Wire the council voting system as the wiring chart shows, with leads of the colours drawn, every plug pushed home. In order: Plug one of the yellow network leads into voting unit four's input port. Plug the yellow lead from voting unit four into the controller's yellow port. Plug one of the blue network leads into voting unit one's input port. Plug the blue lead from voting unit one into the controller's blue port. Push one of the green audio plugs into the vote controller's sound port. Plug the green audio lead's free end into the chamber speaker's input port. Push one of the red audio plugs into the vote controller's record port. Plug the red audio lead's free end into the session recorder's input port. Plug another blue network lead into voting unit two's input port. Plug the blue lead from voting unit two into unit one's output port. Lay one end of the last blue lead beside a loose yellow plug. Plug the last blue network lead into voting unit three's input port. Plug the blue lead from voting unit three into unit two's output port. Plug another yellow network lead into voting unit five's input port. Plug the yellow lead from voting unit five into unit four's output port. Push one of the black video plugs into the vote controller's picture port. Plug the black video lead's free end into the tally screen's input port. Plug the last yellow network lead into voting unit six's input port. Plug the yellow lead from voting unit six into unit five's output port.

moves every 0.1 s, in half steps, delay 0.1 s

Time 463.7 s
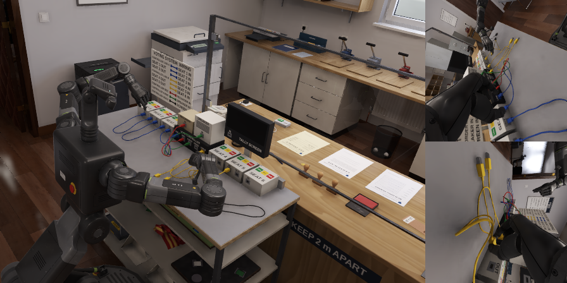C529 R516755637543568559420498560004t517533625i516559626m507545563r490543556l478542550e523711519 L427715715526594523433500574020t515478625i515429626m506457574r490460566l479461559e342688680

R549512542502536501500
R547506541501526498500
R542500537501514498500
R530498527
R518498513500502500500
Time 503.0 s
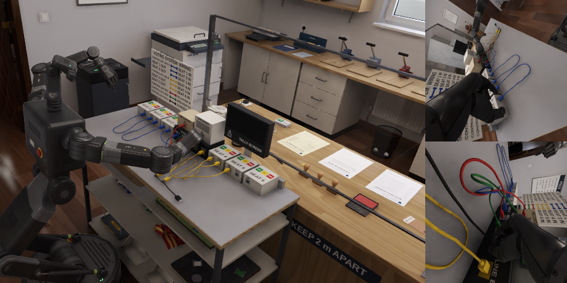C529 R501757686544575550428497569008t515530625i517559626m507545563r490543556l478542550e470711577 L371715773525594523432500574020t515478625i515429626m506457574r490460566l479461559e287688737

R497498498500500500500e500490493
R492496494
hold
hold
R495496497
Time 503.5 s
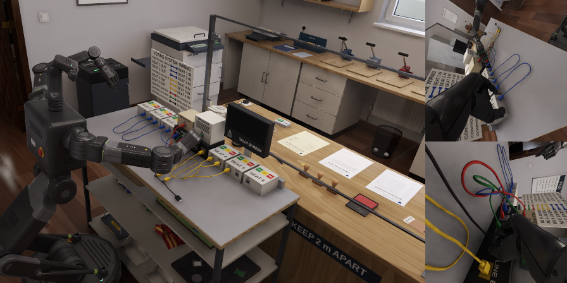C529 R501757686544575550428497569007t514530624i517559626m507545563r490543556l478542550e470710576 L372715773525594523432500574020t515478625i515429626m506457574r490460566l479461559e287688737

hold
hold
R503498502
R511500505t505534485i505467483
R514500508t505535485i506466483
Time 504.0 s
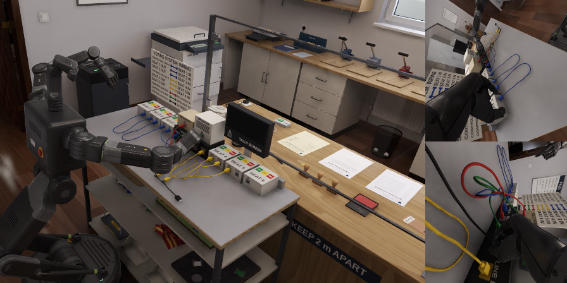C529 R500757686544575550428497569007t514530624i517559626m507545563r490543556l478542550e470710576 L371715773525594523432500574020t515478625i515429626m506457574r490460566l479461559e287688737

R516500509500502500500
R519500511i506466482
R522500513
R521502512
hold
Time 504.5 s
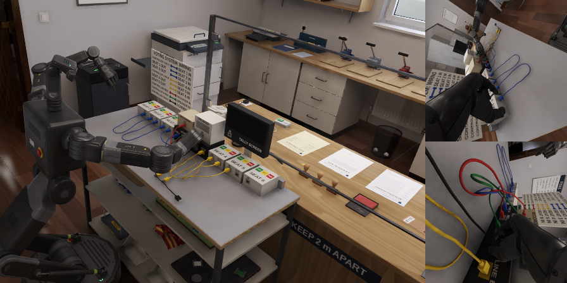C529 R501757686544575549428497569007t516530625i516559626m507545563r490543556l478542550e470711578 L371715772525594523432500574020t515478625i515429626m506457574r490460566l479461559e287688737

hold
hold
R509500504i506467483
R500496500500500500500t502526490i504476489m499500502r500499502l500499501
R500496500t500507497i501497497m499499503r500498506l501498505
R500496500t499493500i498511500m500499509l500499506
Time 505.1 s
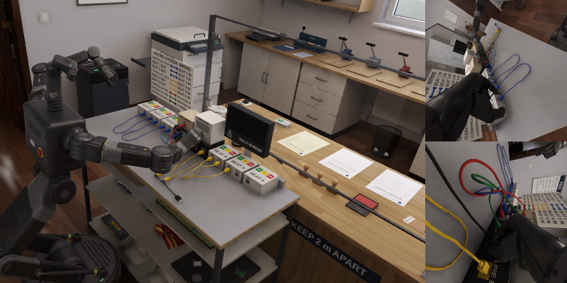C529 R501756686544575550428497569009t516529624i517561625m506544566r490541560l479540553e470710577 L372715773525594523432500574020t515478625i515429626m506457574r490460566l479461559e287688737

R493490495t499491500i498513500m500499505l500499508
R485482490t499491500i498513500m500500503r500498504l500499506
R481476482t500496500i500505500m500500502l500499506
R475468477r500500502
R471464472t500501500i500499500m500500502r500501501e500470468
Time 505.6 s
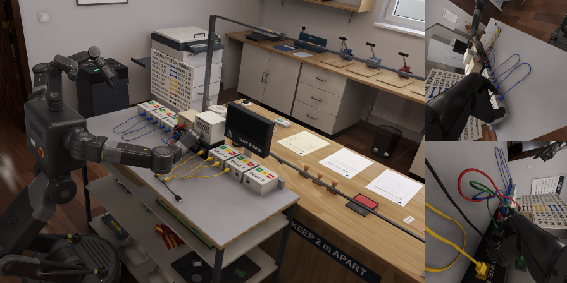C529 R498752684544575550428497569023t515520624i515574625m506544572r490539565l479539561e470708572 L372715773525594523432500574020t515478625i515429626m506457574r490460566l479461559e287688737

R471464472i500499500m500500503r500501501
R476470475m500500502l500500499
R481478482
R489486487l500500498
R493492493
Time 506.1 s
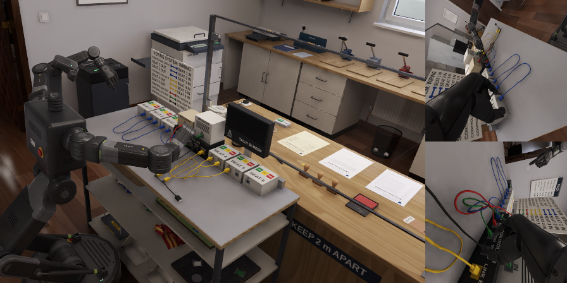C529 R492746679544575550428497569022t515521624i515573625m506544574r490540566l479539561e470703566 L371715773525594523432500574020t515478625i515429626m506457574r490460566l479461559e287688737

hold
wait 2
R503502500t500497500i500502500
R505508503501502498500
R509514509502502497500t500498500
R512518511501504496500
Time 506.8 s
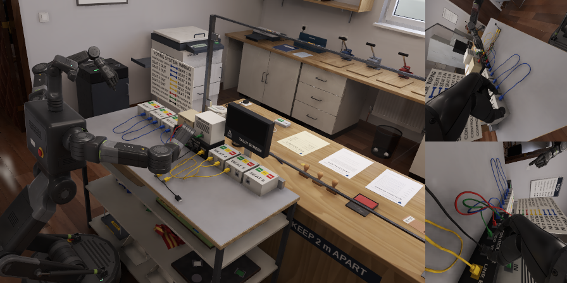C529 R493747679545575549428497569025t515519624i515575625m506544574r490540566l479539560e470704566 L371715773525594523432500574020t515478625i515429626m506457574r490460566l479461559e287688737

R513520512502504494500
R512520514502504494500
R513522512502504494500
R513520512503504495500
R512520511503504495500
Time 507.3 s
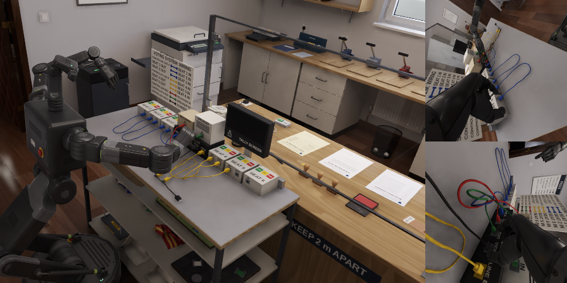C529 R497753683550572549431499572025t515519624i515575625m506544574r490540566l479539560e470706570 L371715773525594523432500574020t515478625i515429626m506457574r490460566l479461559e287688737

R512516511
R510514507500502497500
R507508505501502498500
R503502502501502498500
hold
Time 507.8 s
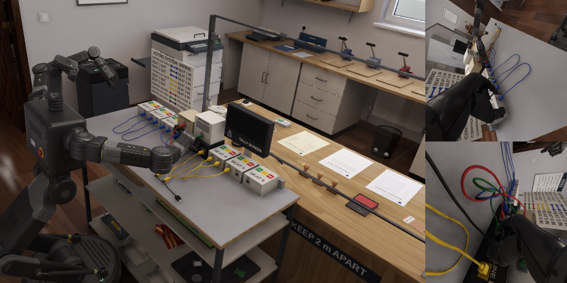C529 R499756685552570549432500573025t515519624i515575625m506544574r490540566l479539560e470708573 L371715773525594523432500574020t515478625i515429626m506457574r490460566l479461559e287688737

R498498499
hold
Rl500501500
R500498497t500505500i500495500
hold
Ri500495500
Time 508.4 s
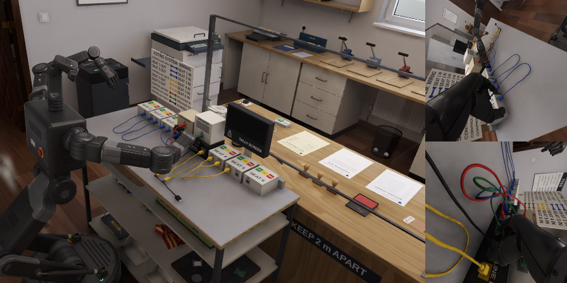C529 R499756685553570548432500574019t515523624i515571625m506544574r490540566l479540560e470708573 L371715773525594523432500574020t515478625i515429626m506457574r490460566l479461559e287688737

Rt500504500i500495500
Ri500495500
Rt500504500i500495500
Rt500504500i500495500
Rt500499500i500495500l500499500
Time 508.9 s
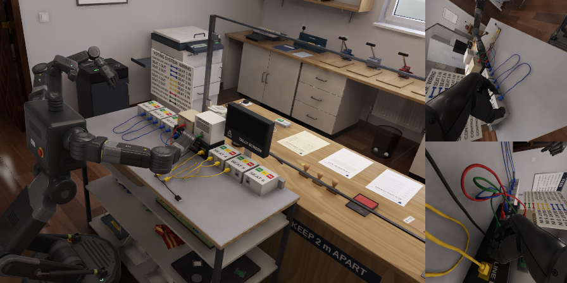C529 R499756685553570548432500574012t515527624i515564626m506544574r490540566l479540560e470708573 L371715773525594523432500574020t515478625i515429626m506457574r490460566l479461559e287688737

Ri500495500
Ri501494500
Ri501494500
Rt500505499i500496498
Rt501513497i501490496m500500498r500500498l500501498
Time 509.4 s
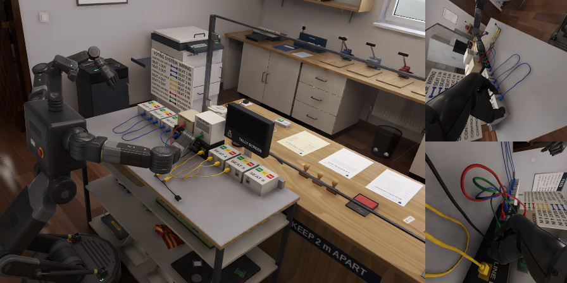C529 R499756685553570548432500573012t515524624i516558626m506544574r490540566l479539560e470708573 L371715773525594523432500574020t515478625i515429626m506457574r490460566l479461559e287688737

Rt502520495i503484493m500500497r500500497l501500497
Rt502520495i503483494m500500497l501501497
Rm500500497r500500497l501501497
Rm500500497r500500497
Ri503482493m500500497l500500498
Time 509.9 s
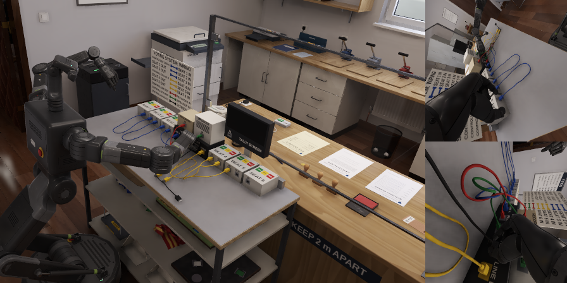C529 R499756685553570548432500573009t515528624i516558626m507544569r490540561l479540555e470708573 L371715773525594523432500574020t515478625i515429626m506457574r490460566l479461559e287688737

Rm500500497r500500497l500500498
hold
Rm500500497r500501497l500501498
hold
Rm500500497r499501498l500501498
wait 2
Rm500501499r500502499
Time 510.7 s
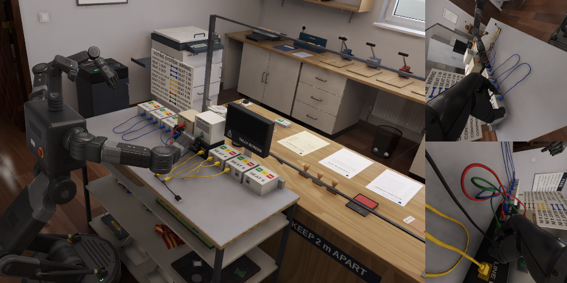C529 R499756685553570548432500574009t515528624i516558626m507544563r490541556l478541551e470708573 L371715773525594523432500574020t515478625i515429626m506457574r490460566l479461559e287688737

R501500498t502525492i504475489r500502500
R507502500t504534487i506468483
R513504502t504534486i506467482
R518504503t504534486
R523504506i506467482
R525502510e500500517
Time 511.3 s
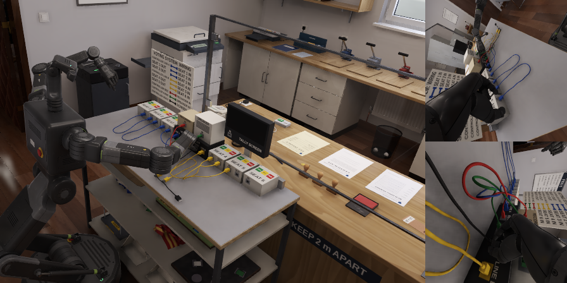C529 R500757685552570549432500573008t516529624i517558626m507545563r490543556l478541551e470709574 L371715773525594523432500574020t515478625i515429626m506457574r490460566l479461559e287688737

R526502511
R523502509
R519502504t503535486i506466482r500500499
R518500506
R517500507
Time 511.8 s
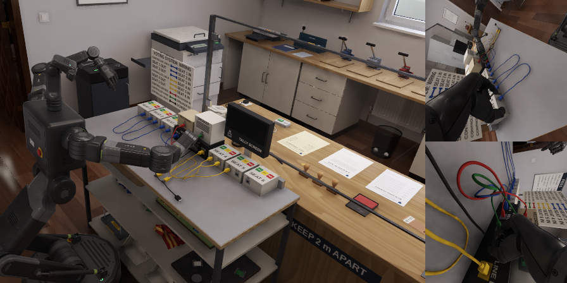C529 R501757687552570549431500573008t516529624i517558626m507545563r490543556l478541551e470709576 L371715773525594523432500574020t515478625i515429626m506457574r490460566l479461559e287688737

hold
hold
hold
R508500503t501532487i506466483
R500498500500500500500t500519493i503480491m500498503r500499503l500500503
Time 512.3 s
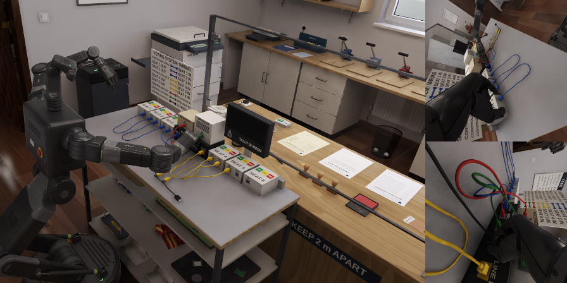C529 R501757687552570549432500573007t517530624i516559626m507545563r490543556l479541551e470709576 L371715773525594523432500574020t515478625i515429626m506457574r490460566l479461559e287688737

R500498500t498501499i500502498m500497506r500499504l501498507
R498496499t498492500i499513499m499499510r500498508l500499505
R493490495t498491501i500514500r500499504l500499504
R485482490t498491500i499511500m500501504l500499503
R480474480t500497500i500503500m500500502r500500502l500500504
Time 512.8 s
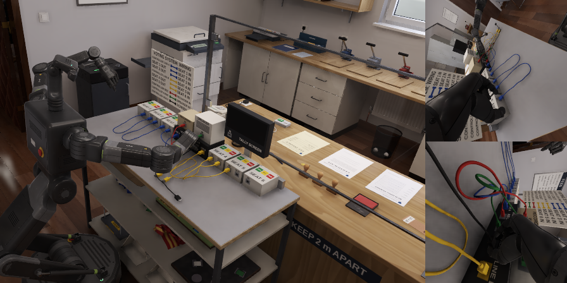C529 R500756687552570549432500573021t515522625i515572625m506543573r490541563l479539557e470708574 L372715773525594523432500574020t515478625i515429626m506457574r490460566l479461559e287688737

R476468475i500499500m500500501l500500504
R473466473t500501500r500500502l500500504
R471466472r500500502l501500501
R475470477r500499501l501500499e497474473
R481476482
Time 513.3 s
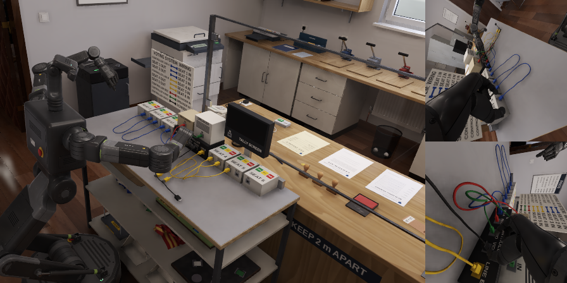C529 R493748680552570549432500573022t515521624i515573625m506543574r490541566l479539561e470702566 L371715773525594523432500574020t515478625i515429626m506457574r490460566l479461559e287688737

R488484489
R494490491l500500499
hold
hold
hold
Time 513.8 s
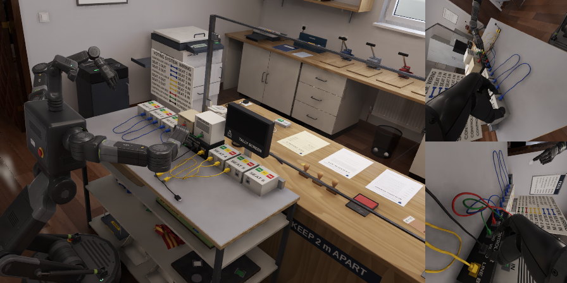C529 R492746679552570549432500573022t515521624i515573625m506543574r490540566l479539560e469700564 L371715773525594523432500574020t515478625i515429626m506457574r490460566l479461559e287688737

R502504501
R507508505
R510514507
R513516509
R515520510
R515520510
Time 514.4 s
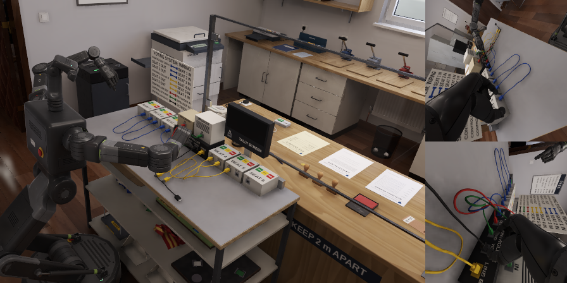C529 R495750681552570549432500573022t515521624i515573625m506543574r490540566l479539560e470703567 L371715773525594523432500574020t515478625i515429626m506457574r490460566l479461559e287688737

R515522510
R516520509501502498500
R513520509
R511518508
R510514507
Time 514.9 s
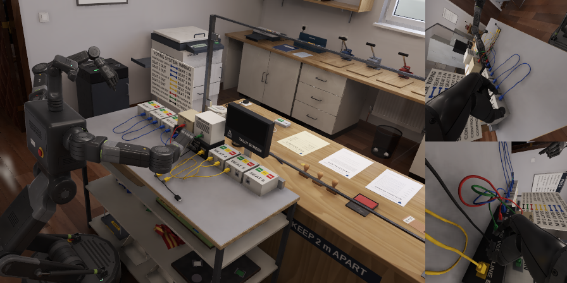C529 R498756684553570548432500574022t515521624i515573625m506543574r490540566l479539560e470707571 L371715773525594523432500574020t515478625i515429626m506457574r490460566l479461559e287688737

R509508504
hold
hold
hold
R500498497t500505500i500496500
hold
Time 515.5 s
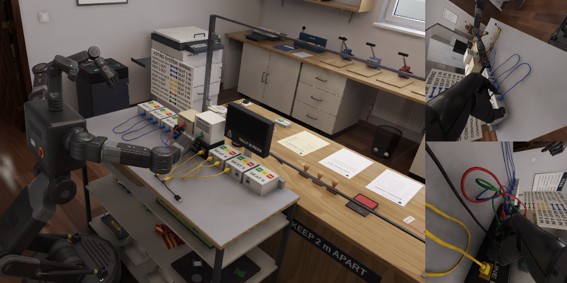C529 R499757685553570548432500574020t515522624i515572625m506543574r490540566l479539560e470708572 L371715773525594523432500574020t515478625i515429626m506457574r490460566l479461559e287688737

Rt500504500i500496500
Rt500504500i500496500
Ri500496500
Rt500504500i500495500
Rt500504500i500495500
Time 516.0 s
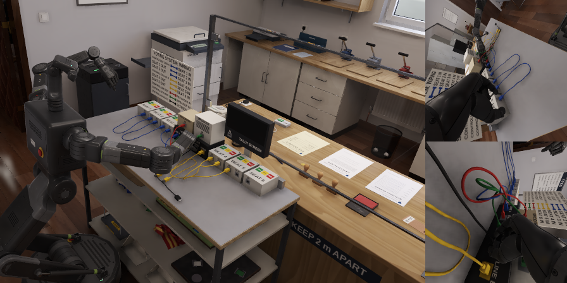C529 R499757685553570548432500574012t515528624i516566625m506543574r490540566l479539560e470708572 L371715773525594523432500574020t515478625i515429626m506457574r490460566l479461559e287688737

Rt500504500i500495500
Rt500499500i500499500
Rt501507498i501492498m500500499r500500499l500500499
Rt501514496i502485495m500500497r500500497l500500497
Rt502518494i503481493l501500497
Rm500500497r500500497
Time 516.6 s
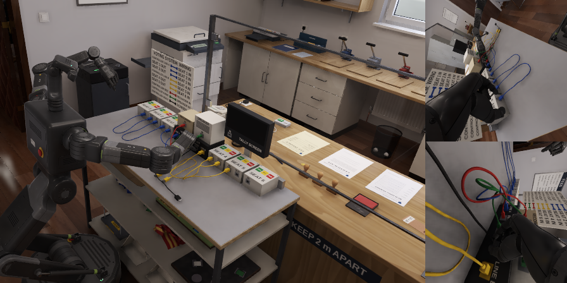C529 R499757685553570548432500574007t515531624i516562625m506543571r490540563l479539557e470708572 L371715773525594523432500574020t515478625i515429626m506457574r490460566l479461559e287688737

Rm500500497r500500497l501501497
Rt501517495i502483494m500500497r500500497
Rm500500497r500500497l500500498
Rm500500497r500500497l500500498
hold
Rm500500497r500501498l500501498
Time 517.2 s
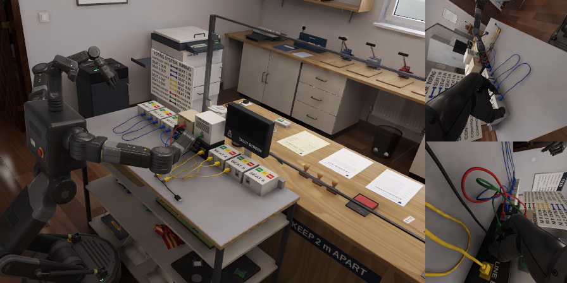C529 R499757685553570548432500574007t515531624i515562625m506544566r491540558l479540553e470708572 L371715773525594523432500574020t515478625i515429626m506457574r490460566l479461559e287688737

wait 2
R500498500t503525491i505475490m500501499r499502499l500501499
R502498501t504530488i506471487m500501499
R505498503i506470486m500501499
R508498506t503530487r500501499
R511498505
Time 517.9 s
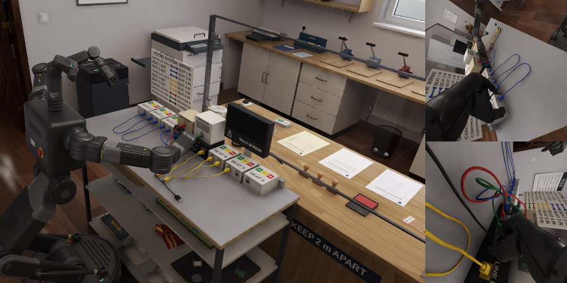C529 R500757685553570548432500574007t516531624i515561625m506545563r490542556l478541551e470708573 L371715773525594523432500574020t515478625i515429626m506457574r490460566l479461559e287688737

R513500507
R513500507
hold
hold
R514502508t502531487i506469485
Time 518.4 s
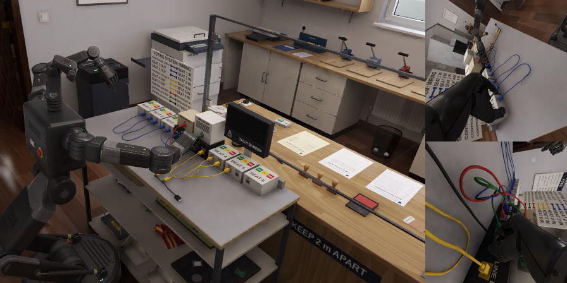C529 R500757685552570548432500573006t517532624i516561625m506545563r490543556l478541551e470709574 L371715773525594523432500574020t515478625i515429626m506457574r490460566l479461559e287688737

R517502510t502532486i506468484
R519502511
R519502511
R519504511
hold
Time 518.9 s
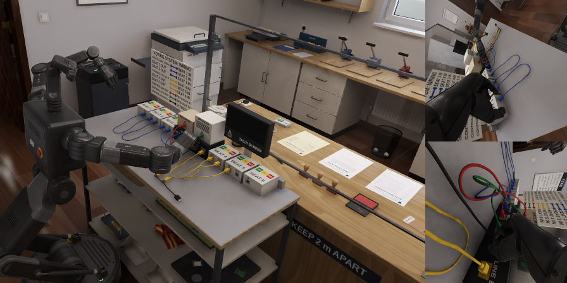C529 R500757686552570548432500573006t518532624i516561625m506545563r490543556l478541551e470709575 L371715773525594523432500574020t515478625i515429626m506457574r490460566l479461559e287688737

hold
hold
R507500505t501529488i505471487r500500501l500500501
R500498500500500500500t499514495i502486495m500499505r500499502l500500503e501488498
R500498500t498496500i500505500m500497507r500498506l501498507
R500496500t497490500i499511500m500499506r500498509l500498504
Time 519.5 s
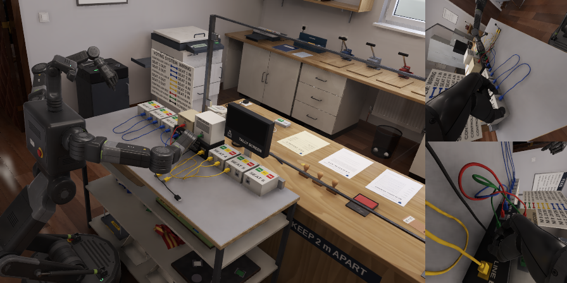C529 R500757686552570549432500573007t518531624i516561625m506544566r490542558l478541553e470708574 L371715773525594523432500574020t515478625i515429626m506457574r490460566l479461559e287688737

R493490495t497490500i499512500l500499503
R487482488m500500502l500500503
R478474479t500498500i500502500m500500502
R474470474m500500504l501500504
R471466472l501500504
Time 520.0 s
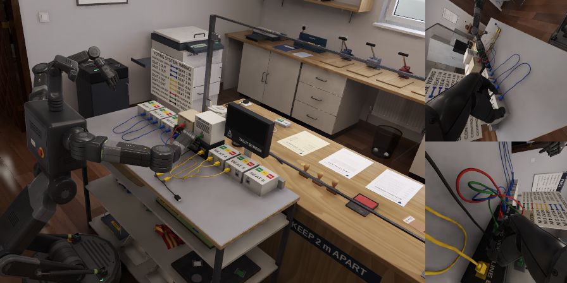C529 R497752683552570549432500573022t515521624i515573625m506543572r490540566l479539560e470704570 L371715773525594523432500574020t515478625i515429626m506457574r490460566l479461559e287688737

R473466473l500500502
R476472475l500500499
R481478482
R489486487
R495490494l500500499
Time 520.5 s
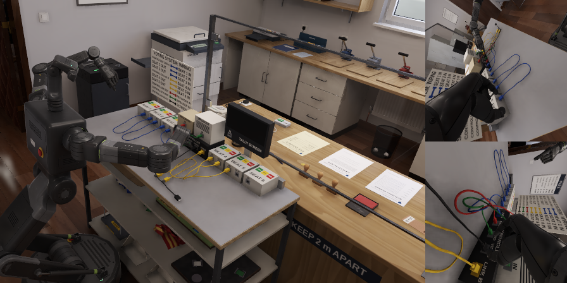C529 R492746678552570549432500573022t515521624i515573625m506543574r490540566l479539560e469701563 L371715773525594523432500574020t515478625i515429626m506457574r490460566l479461559e287688737

R498494496
hold
hold
hold
R496484485500508500500
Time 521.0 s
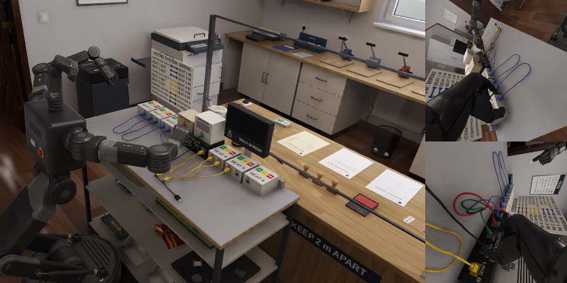C529 R491746678552570548432500573022t515521624i515573625m506543574r490540566l479539560e469701563 L371715773525594523432500574020t515478625i515429626m506457574r490460566l479461559e287688737

R494466471500516500500
R491448454501524498500e487458456
R488442447500530500500
R490438446500534500500
R491440447500538500500
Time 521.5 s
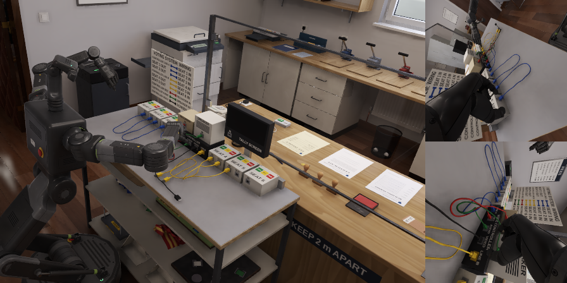C529 R489733666563570534452500587022t515521624i515573625m506543574r490540566l479539560e466693553 L371715773525594523432500574020t515478625i515429626m506457574r490460566l479461559e287688737

R494440447500538500500
R496442448500538500500
R498448447500538500500
R503452448500538500500
R508458447500538500500
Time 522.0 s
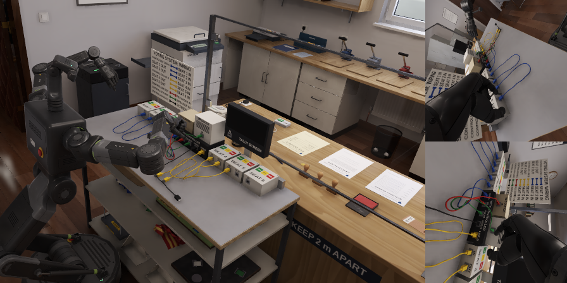C529 R489721653570570515480500598022t515521624i515573625m506543574r490540566l479539560e463690545 L371715773525594523432500574020t515478625i515429626m506457574r490460566l479461559e287688737

R514462446500538500500
R521470446500538500500
R530478445500538500500
R536492447498538499500e495496489
R539502449498536499500e496496492
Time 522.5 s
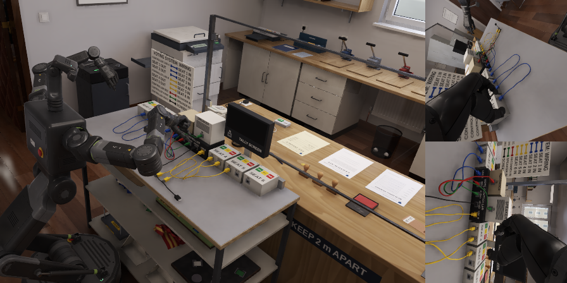C529 R496714639571570491513500599022t515521624i515573625m506543574r490540566l479539560e461689542 L371715773525594523432500574020t515478625i515429626m506457574r490460566l479461559e287688737

R539514449500538500500e497502493
R535528451500538500500e500506497
R529540452498538499500
R524544456498536499500
R520552458500538500500
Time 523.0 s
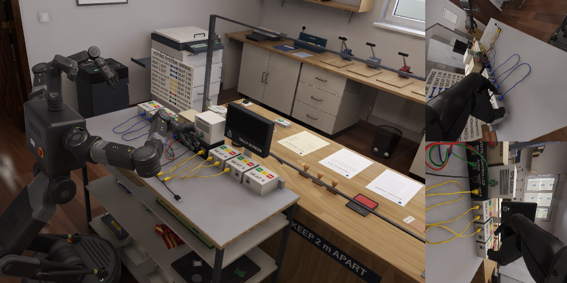C529 R504723625563570466547500588022t515521624i515573625m506543574r490540566l479539560e461691541 L371715773525594523432500574020t515478625i515429626m506457574r490460566l479461559e287688737

R518554461500538500500
R515560462500536500500
R513566460498536499500
R512570459498536499500
R512568462500534500500
